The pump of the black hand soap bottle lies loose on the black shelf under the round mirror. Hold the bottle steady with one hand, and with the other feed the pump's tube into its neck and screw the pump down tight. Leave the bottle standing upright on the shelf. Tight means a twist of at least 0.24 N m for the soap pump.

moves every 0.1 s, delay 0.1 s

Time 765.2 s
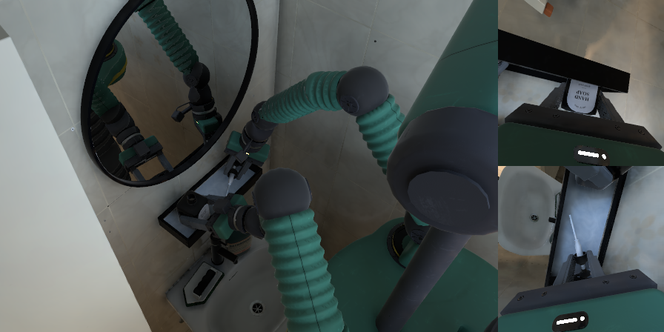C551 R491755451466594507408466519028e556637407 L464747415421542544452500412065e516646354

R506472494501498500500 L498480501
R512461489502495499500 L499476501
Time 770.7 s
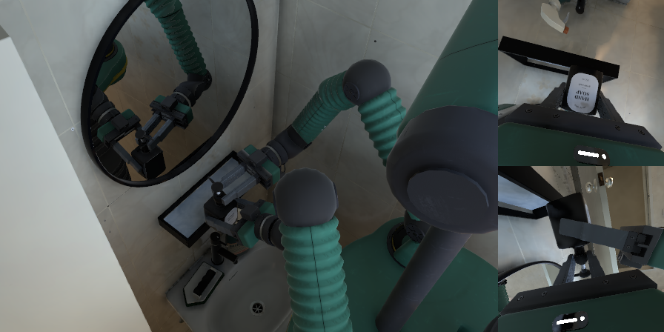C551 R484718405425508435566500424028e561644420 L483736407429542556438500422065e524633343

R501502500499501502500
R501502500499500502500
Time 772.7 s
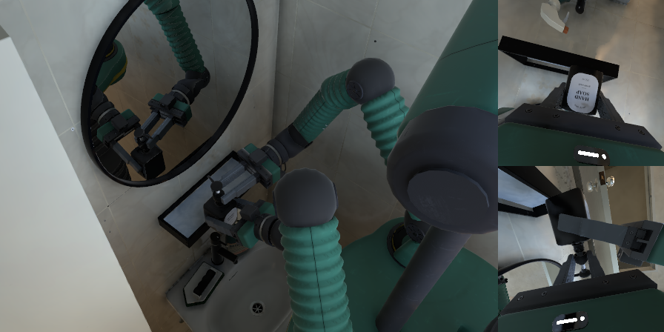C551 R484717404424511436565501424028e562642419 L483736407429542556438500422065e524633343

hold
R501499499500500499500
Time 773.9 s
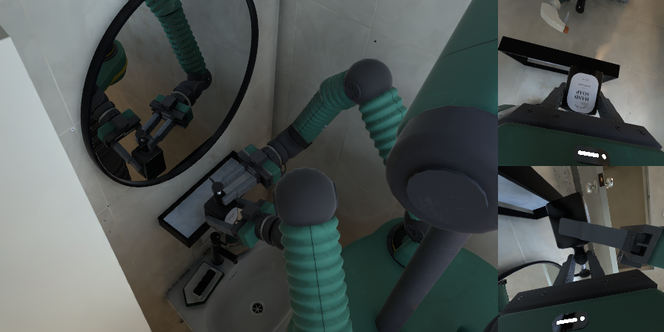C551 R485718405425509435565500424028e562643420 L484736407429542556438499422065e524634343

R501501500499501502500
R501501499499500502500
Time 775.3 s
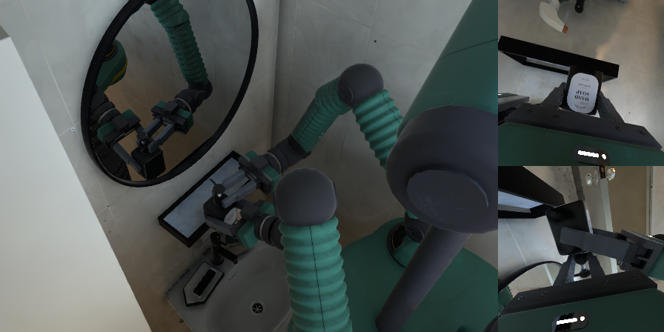C551 R484721405424499435565500424028e560650426 L483736407428542556438499421065e524634343

hold
hold
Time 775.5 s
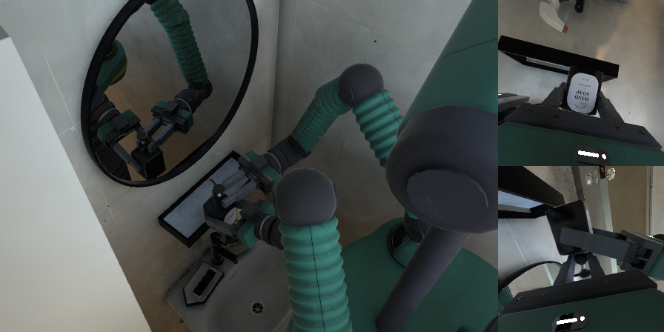C551 R484721405424499435565500424028e560650425 L483736407428542556438499421065e524633343

hold
hold
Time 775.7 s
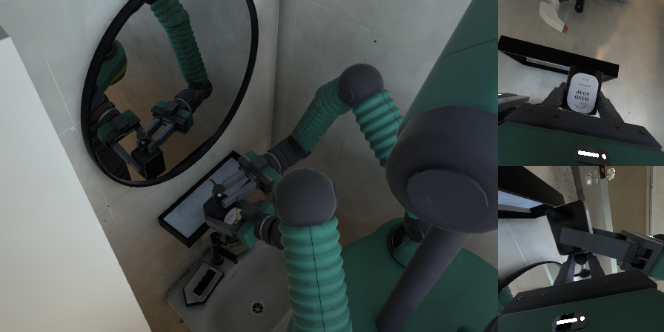C551 R484721405424499435565500424028e560650425 L483736407428542556438499421065e524633343

hold
R500498498500500500512
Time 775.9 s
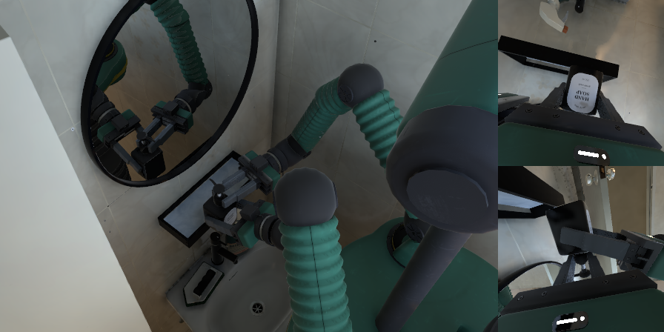C551 R484721405424499435565500424028e560650425 L483736407428542556438499421065e524633343

hold
hold
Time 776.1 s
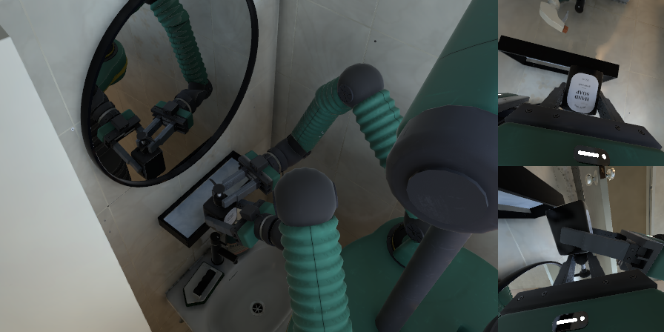C551 R484721405424499435565500424035e560650425 L483736407428542556438500421065e524633343

hold
R501499498501500500500
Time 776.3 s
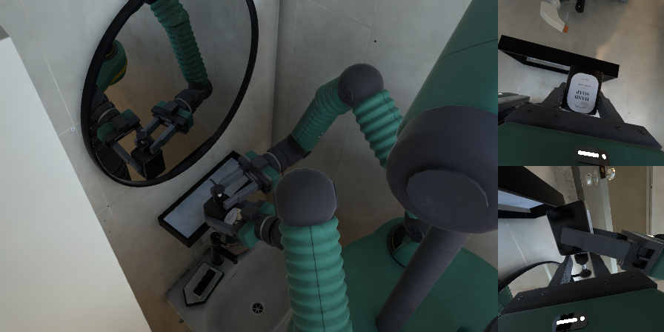C551 R484721405424499435565500424040e560650425 L483736407428542556438500421065e524633343

R501499498504500497500
R500499498508500492540
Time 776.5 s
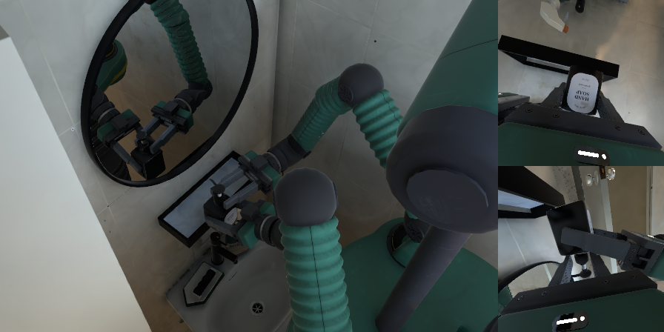C551 R484721405424500435565501424040e560650425 L483736407428542556438500421065e524633343

R500498498514500484540
R501498497519500477534
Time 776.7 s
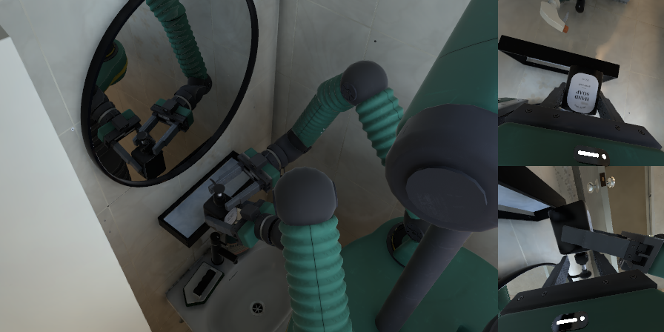C551 R484721405424511435565501424061e561646423 L483736407428542556438500421065e524633343

R501498497523500473500
R501498497524500472500
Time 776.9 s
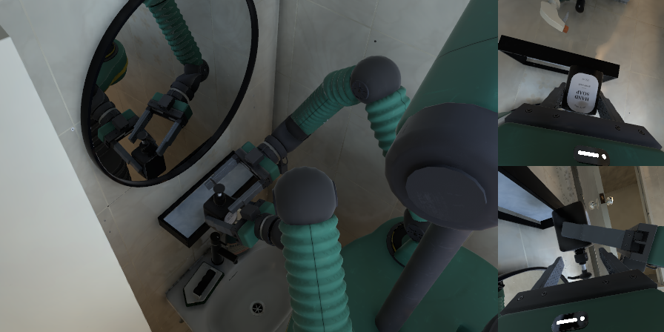C551 R484721405429534439565500424088e563637414 L483736407428542556438500421065e524633343

R501498498525500471500
R501500499525500471500
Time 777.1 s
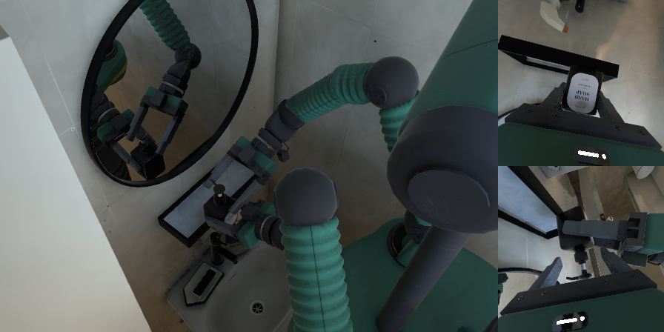C551 R485721405438558447565500424088e566629403 L483736407428542556438500421065e524633343

R500501500525499472500
R500501501526494473500
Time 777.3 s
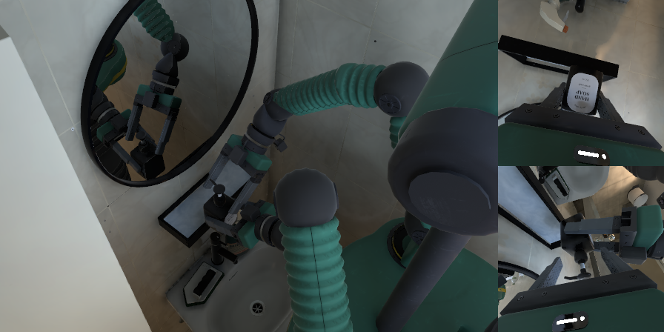C551 R485721405449573456565500424088e568624394 L483736407428542556438500421065e524634343

R500502500528483475500
R500503500529472477500
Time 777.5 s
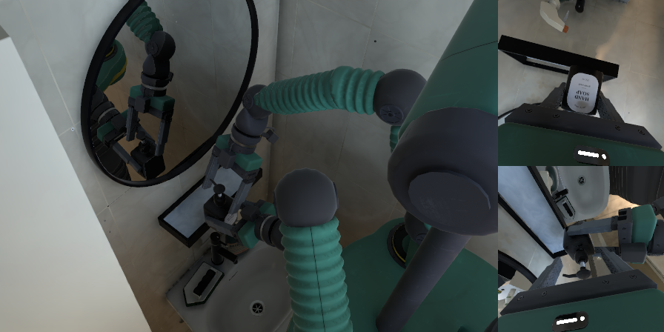C551 R485721405471591472571501429088e566624388 L483736407428542556438500421065e524634343

R501504500526461484500e471513483
R502503499521454490460
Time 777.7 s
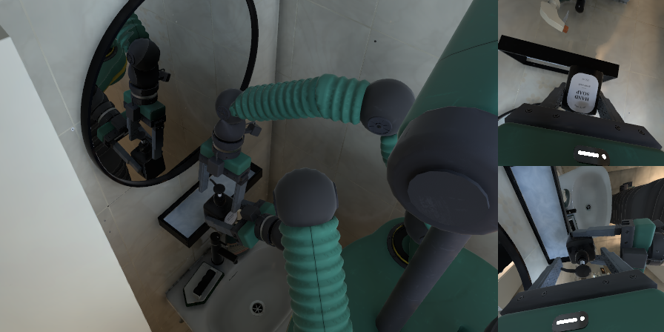C551 R484722406490599487585502448088e560626384 L483736407428542556438500421065e524634343

R503501498513451496460
R503500499505450499460
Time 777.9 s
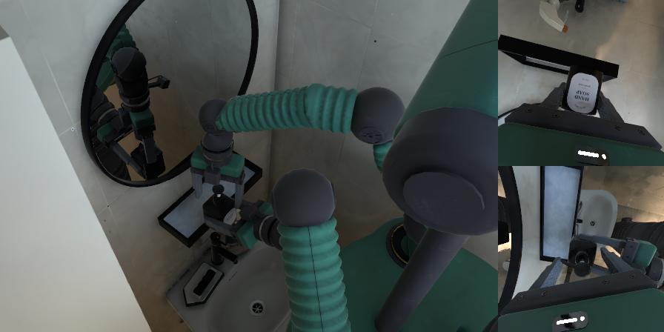C551 R484723405498600498598502481081e556628381 L483736407428542556438500421065e524634343

R503499500502451499472
R503499500501451500500
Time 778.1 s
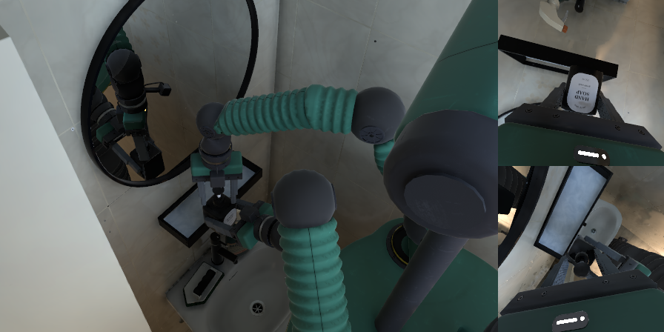C551 R485723405498600500598502518053e556628382 L483736406428542556438500421065e524633343

R502499499500453500500
R501499499500457500500
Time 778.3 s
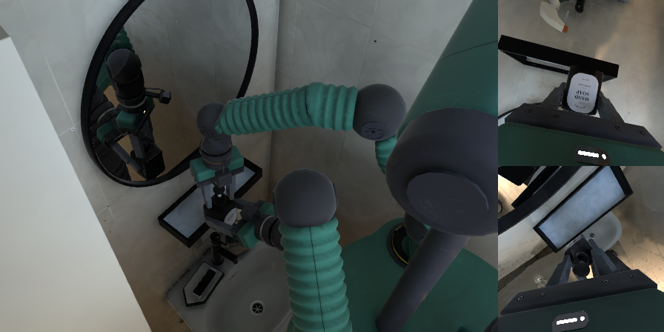C551 R485723406499600500590501544046e556628384 L483736407428542556438500421065e524633343

R501499498501467500500
R501499498501479500460
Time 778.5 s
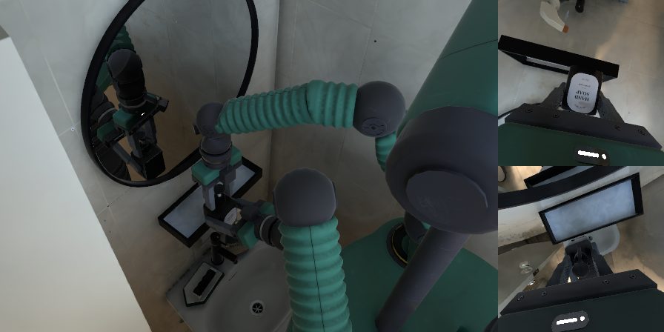C551 R485723406499600499571501571046e557628385 L483736407428542556438500421065e524633343

R501499498500491500460
R501499499500502500468
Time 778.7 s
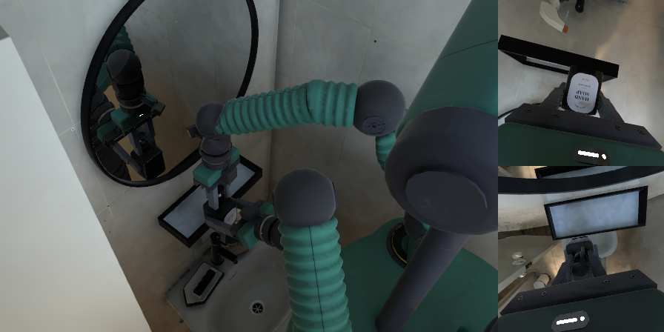C551 R485723406499600500558500582032e557628386 L483736407428542556438500421065e524633343

R501499500500515501500
R501499499500526501500
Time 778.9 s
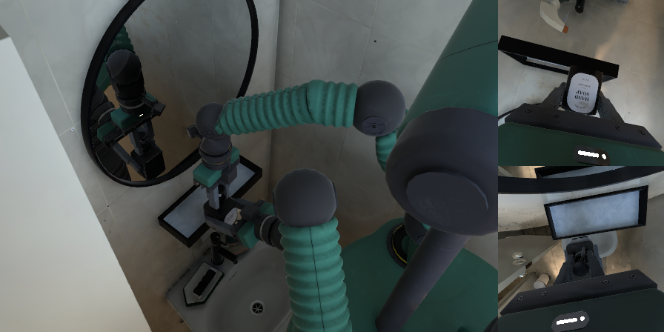C551 R485723406499600500560501580028e557628386 L483736407428542556438500421065e524633343

R501499499499539500500
R501499499499548500500e495502491
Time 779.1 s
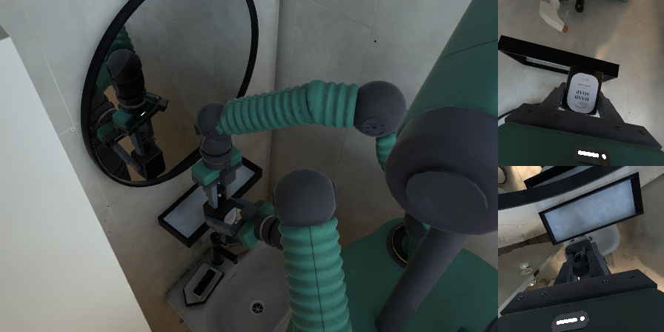C551 R485723406498600500576501564028e557628385 L483736407428542556438499421065e524634343

R501499499500551500500
R501499498500552500500
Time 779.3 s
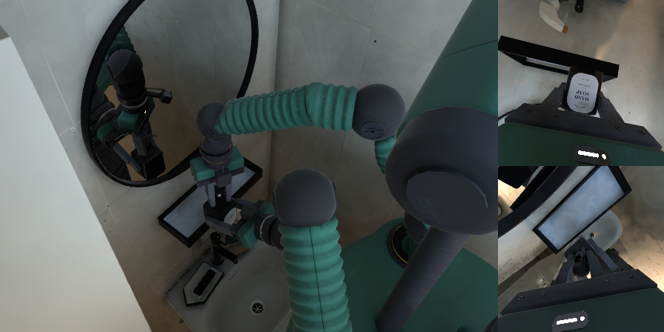C551 R485723406499600500595501532028e556628384 L483736407428542556438499421065e524634343

R501499498499552500500
R500499499499552500500
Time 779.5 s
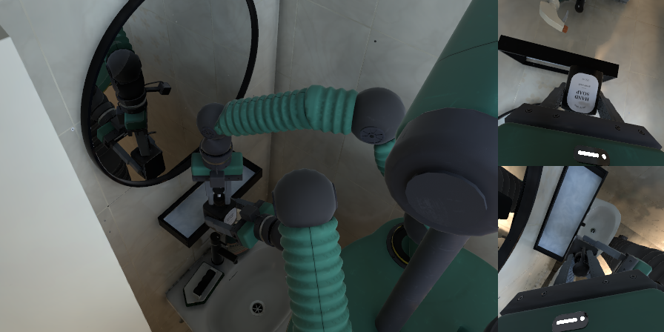C551 R485723406499600500600501494028e556628382 L483736407428542556438500421065e524634343

R500499499499552500500
R500499499499553500500
